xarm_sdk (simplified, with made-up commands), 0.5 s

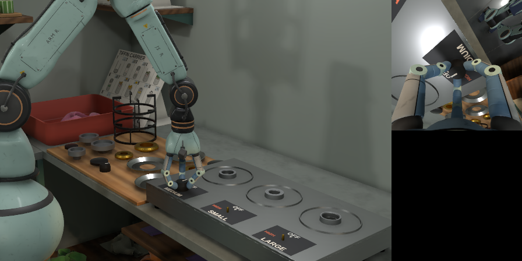R 320 -257 94, 1 1 -100, -13 99 1, 27, tips 0 -20 144, 19 12 144, -18 12 144. Base. Camera -824 -1141 673, 77 57 -29, 59 -80 1
arm.set_servo_cartesian([320.3, -257.5, 93.7, 179.3, 0.7, -172.6])
arm.set_gripper_position(163)
arm.move_thumb(0.0, -20.5, 143.8)
arm.move_index(18.7, 12.3, 144.2)
arm.move_middle(-18.3, 12.3, 144.4)
base.move(0.0, 0.0, 0.0)

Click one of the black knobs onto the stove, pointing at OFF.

arm.set_servo_cartesian([321.1, -257.1, 96.3, 178.9, 0.4, -172.6])
arm.set_gripper_position(176)
arm.move_thumb(0.0, 9.0, 124.1)
arm.move_index(-17.8, -10.4, 111.7)
arm.move_middle(18.3, -10.3, 111.8)
base.move(0.1, -0.1, 0.0)
